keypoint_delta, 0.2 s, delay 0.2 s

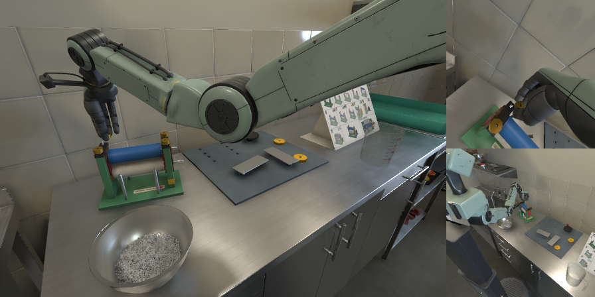R -362 243 603, 0 100 0, -52 0 85, 16, tips 19 38 148, 28 72 150, 5 74 150, -16 68 146. Base. Camera 448, -1 45 89, 100 2 0

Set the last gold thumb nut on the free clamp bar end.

R490501489494500520509499495t501517495i499489497m501493497r500501500 B500500500
